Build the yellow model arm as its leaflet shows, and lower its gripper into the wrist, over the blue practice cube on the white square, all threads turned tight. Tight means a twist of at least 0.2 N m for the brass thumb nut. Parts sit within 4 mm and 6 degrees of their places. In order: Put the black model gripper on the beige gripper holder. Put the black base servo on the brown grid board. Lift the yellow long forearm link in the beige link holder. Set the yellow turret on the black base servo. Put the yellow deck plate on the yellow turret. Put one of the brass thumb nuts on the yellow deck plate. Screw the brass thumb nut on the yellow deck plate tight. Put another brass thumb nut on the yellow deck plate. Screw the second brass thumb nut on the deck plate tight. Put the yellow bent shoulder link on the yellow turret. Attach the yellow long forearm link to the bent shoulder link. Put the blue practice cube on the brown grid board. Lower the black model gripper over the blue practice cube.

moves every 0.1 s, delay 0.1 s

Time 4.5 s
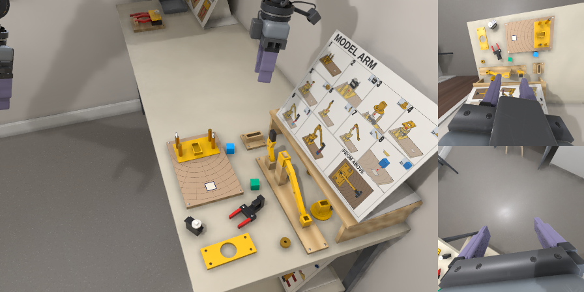C545 R369618404472588461418499558094e299549430 L526611415489598486489513599041e542529496

R498500501498506501500 L505507474506483498500e497509464
L505509474505484499500e497505463
R500500500500500500500 L506509473505484498500e497502461
L506511471505483497500e495501458
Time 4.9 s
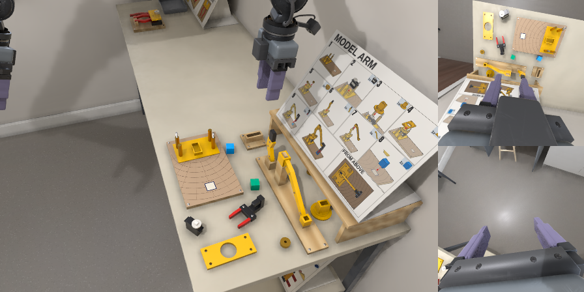C545 R368618404469587461421500562094e300550430 L529615403494600492464505593041e541532479

R500500500 L505514470505483498500e492500457
L505517472505485498500e490498458
L505518476504487497500e489499464
L504516484502490497500e490502476
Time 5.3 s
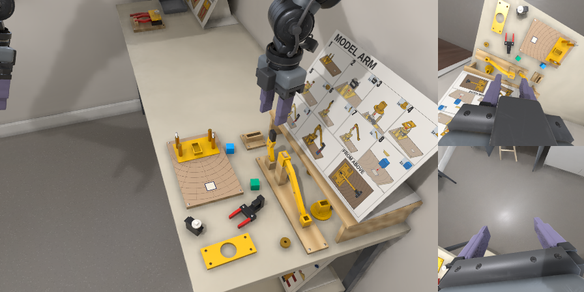C545 R368618404469587461421500562094e300550430 L531622391499600499443500582041e536532461

L502512492501494498500
hold
hold
L500500501500500500500
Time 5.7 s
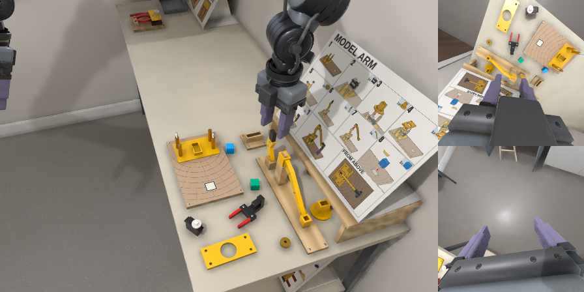C545 R368618404469587461421500562094e300550430 L531625388501600500439500579041e534532457

hold
R500501500 L500501500
R500504500e500504500 L500504500e500504500
R500508500e500509500 L500509500e500509500
R500513500e500514500 L500514500e501514500
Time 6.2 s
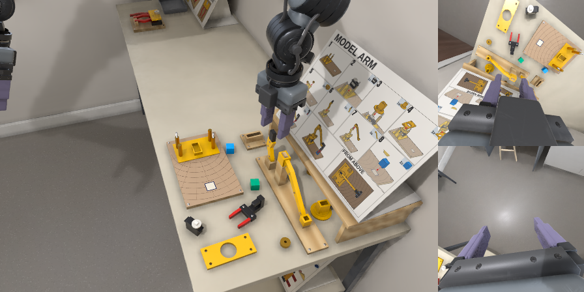C545 R368620404469587461421500562094e300552430 L532627389501600500439500579041e534534457

R500518500e500518500 L500517500e501518500
R500522500e501521499 L500521500e500521500
R500526500e502521497 L500526500e498522499
R500524500e502520497 L500525500e498521499
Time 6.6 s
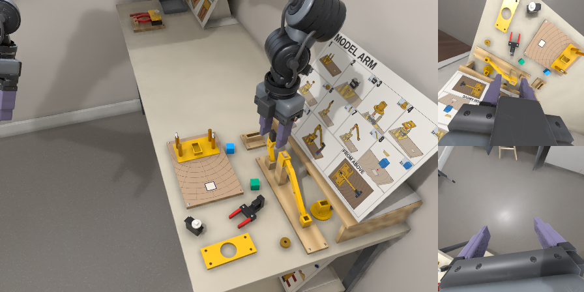C545 R368628404469587461421500562094e300560429 L532635389501600500439500579041e534543457

R500519500e500519500 L500520500e500520500
R500518500e499520501 L500518500e501519501
R500520500e500520500 L500519500e501520500
R500520500e500520500 L500520500e500520500
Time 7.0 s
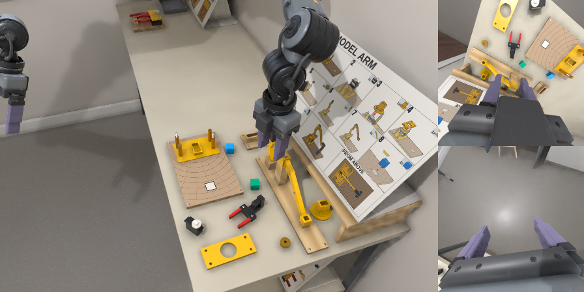C545 R368638404469587461421500562094e300569429 L531645389500600500439500579041e534552457

R500521500e500520499 L500521500e500521500
R500521500e500521500 L500522500e500521500
R500520500e500521501 L500520500e500521500
R500520500e500520501 L500519500e500520501
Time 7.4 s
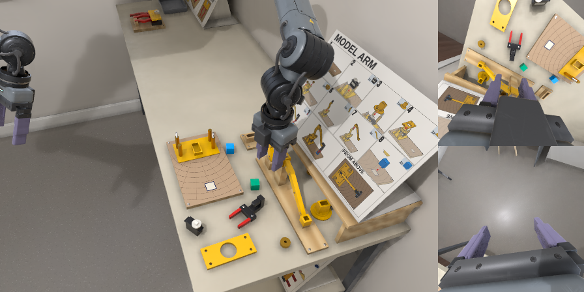C545 R368647404469587461421500562094e300579429 L532655388500600500439500579041e534562457

R500519500e500520500 L500519500e500519501
R500519500e500520500 L500520500e500520500
R500520500e500520500 L500520500e500520500
R500519500e500520500 L500519500e500519500
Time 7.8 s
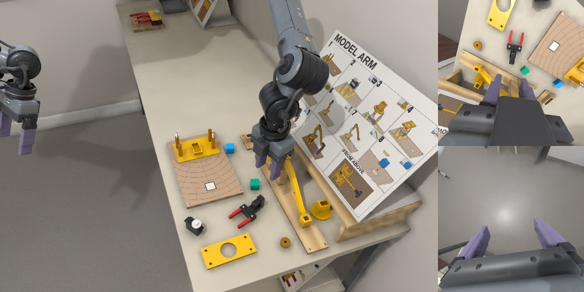C545 R368656404469587461421500562094e300588429 L532663389501600500439500579041e534571457

R500520500e500520500 L500520500e500520500
R500520500e500520500 L500520500e500520500
R500520500e500520500 L500520500e500520500
R500519500e500520500 L500519500e500520500
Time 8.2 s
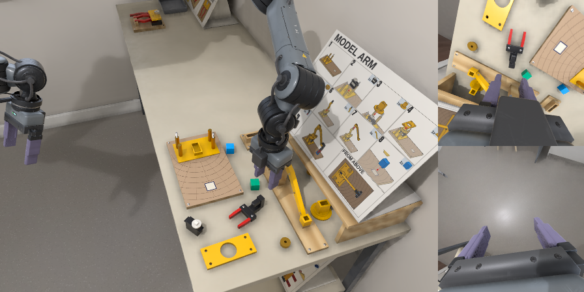C545 R368665404469587461421500562094e300597429 L531672389500600500439500579041e534580457

R500519500e500520501 L500519500e501520501
R500517500e499520502 L500517500e501519501
R500512500e498518503 L500512500e502516501
R500507500e499510502 L500506500e501509501
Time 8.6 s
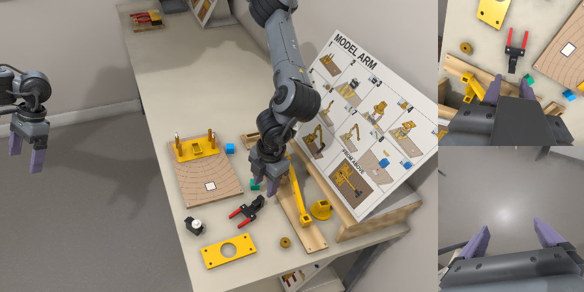C545 R368673404469587461421500562094e300605430 L531680389500600500439500579041e534588457

Re500503500
hold
hold
L500501500
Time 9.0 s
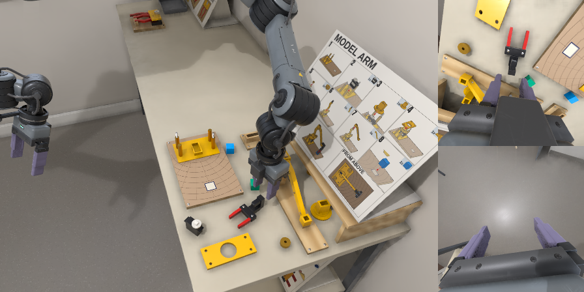C545 R368674404469587461421500562094e300606430 L531681389501600500439500579041e534589458

hold
L500502500
L500505500
L500510500
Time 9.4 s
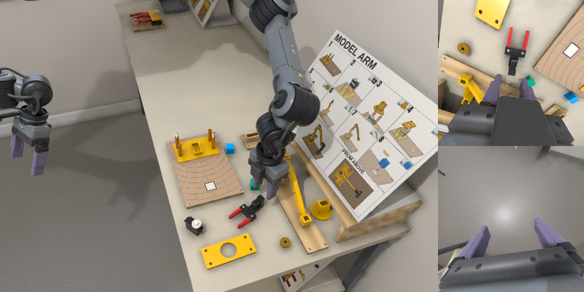C545 R368674404469587461421500562094e300606430 L532682389501600500439500579041e534589457

L499516499
L499519500
L499519500
L500516500
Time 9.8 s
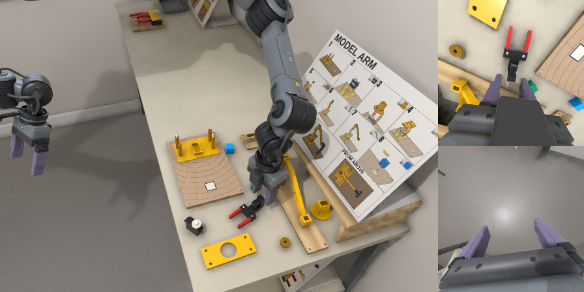C545 R368674404469587461421500562094e300606430 L531690389500600500439500579041e531591456

R500500500 L500512499
L500508500
L500504500
hold
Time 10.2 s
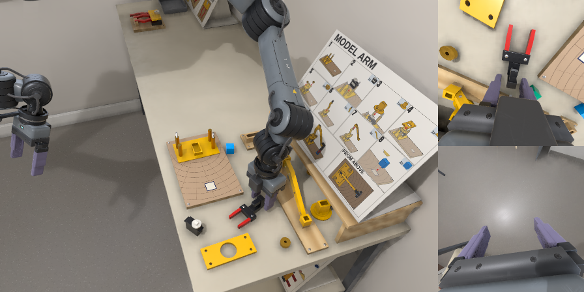C545 R368674404469587461421500562094e300606430 L531694388500600500439500579041e530593455

hold
L500500500500500500460
hold
hold
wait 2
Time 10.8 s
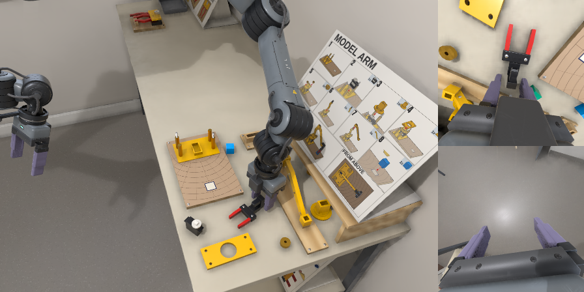C545 R368674404469587461421500562094e300606430 L531694388500600500439500579028e530593455

hold
hold
hold
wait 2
L500492500
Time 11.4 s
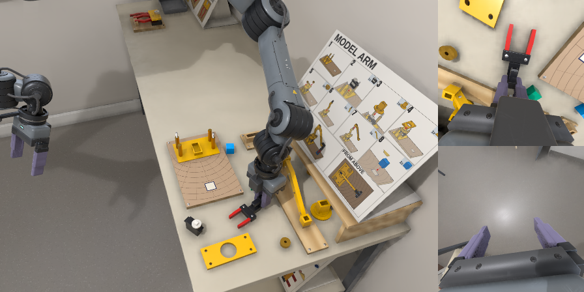C545 R368674404469587461421500562094e300606430 L531694388500600500439500579017e530593455

L499485500499501500500
L498483498496505499500
L494485498493509497500
L493489501491511496500
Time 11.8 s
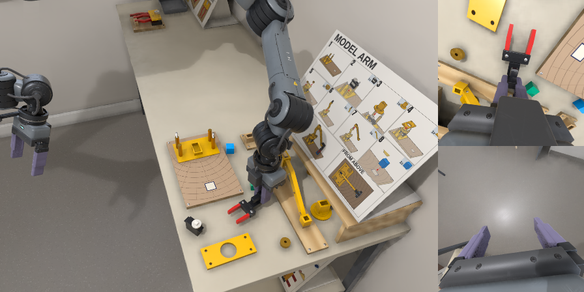C545 R368674404469587461421500562094e300606430 L530687388503600494445506583017e534591460

L493492503490513496500
L494492506490514495500
L495491508490514494500
L496492511490513494500
